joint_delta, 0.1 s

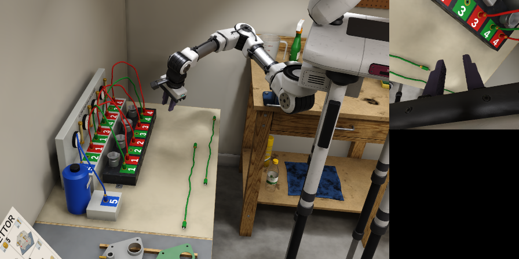R joints 43 109 -85 114 91 -93 8, 719 79 214, 26 -20 -94, 85 -42 32, 29. Torso joints 659. Base. Camera 166 1473 1087, 25 -80 -55, -94 -33 5

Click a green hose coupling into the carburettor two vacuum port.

R480510464533509476472500 T501
